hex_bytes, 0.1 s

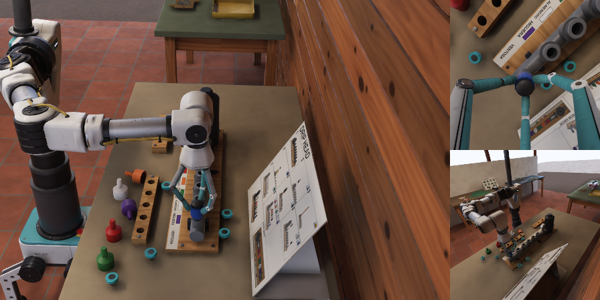R -54 892 1038, 0 100 0, 97 0 23, 30, tips 0 -22 198, 18 10 199, -17 11 198. Base. Camera 1024, 1 56 83, 100 -2 0

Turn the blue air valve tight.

8048048007FF8047F8EA280078282E8B185584D76586B853800800800
